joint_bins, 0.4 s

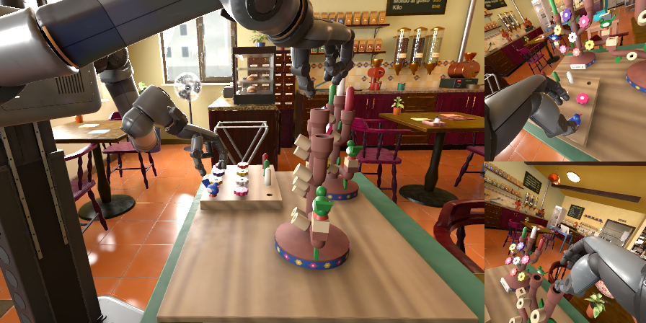R joints 73 19 -32 56 87 -52 -16, 743 97 351, 3 55 -84, 59 67 46, 32, tips 17 22 124, 26 71 125, 6 71 124, -13 40 66. L joints 1 19 -39 125 -29 -110 102, 454 182 125, 27 -7 -96, -39 -92 -5, 46, tips 17 -15 124, 26 -78 125, 6 -78 124, -13 -40 67. Torso joints 711. Base. Camera 825 -409 369, -41 86 -31, 91 42 -2

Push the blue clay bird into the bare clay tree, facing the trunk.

128 128 128 128 128 128 128 87 128 128 128 128 128 128 128 128 128 128 128 128 118 110 134 115 115 132 130 124 128 128 128 128 128 128 128 128 128 128 128 128 129 128 128 128
